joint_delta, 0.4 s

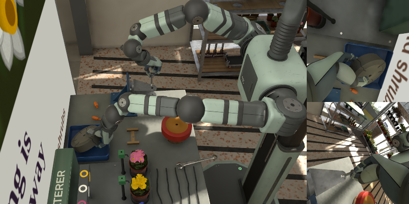R joints 127 -12 -10 69 -62 -92 -145, 473 -164 185, 1 -1 -100, -89 -46 -1, 1, tips 13 30 104, 13 51 105, 6 38 53, -8 36 47. L joints 97 0 47 39 41 -26 121, 716 77 74, 78 -38 -49, 44 -23 87, 43, tips 13 -13 104, 21 -68 105, 7 -68 105, -8 -35 48. Torso joints 762. Base. Camera 524 860 1082, -4 -69 -72, -100 4 2

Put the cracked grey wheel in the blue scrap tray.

R500500500501499500500499t502512496i502487496m500500500r500500500 L501500500501500500500505t500503500i499497500m499497499r500501507 B500500500
